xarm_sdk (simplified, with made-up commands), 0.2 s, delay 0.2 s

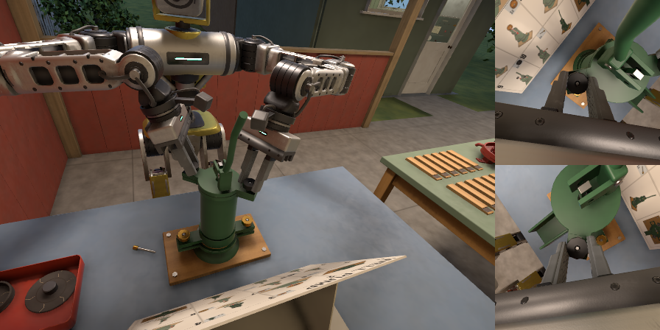R 419 -58 251, 13 35 -93, 94 -34 0, 27. L 504 45 251, 17 -33 -93, -90 -44 0, 27. Base. Camera 846 -137 570, -73 36 -58, 37 92 11
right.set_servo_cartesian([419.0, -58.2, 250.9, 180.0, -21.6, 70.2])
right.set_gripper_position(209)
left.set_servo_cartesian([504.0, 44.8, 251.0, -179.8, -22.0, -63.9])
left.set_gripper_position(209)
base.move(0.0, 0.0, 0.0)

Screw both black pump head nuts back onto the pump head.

right.set_servo_cartesian([418.7, -57.7, 249.8, 179.9, -22.0, 21.4])
right.set_gripper_position(0)
left.set_servo_cartesian([505.1, 44.7, 250.9, -179.8, -22.0, -112.6])
left.set_gripper_position(0)
base.move(-0.1, 0.0, 0.0)
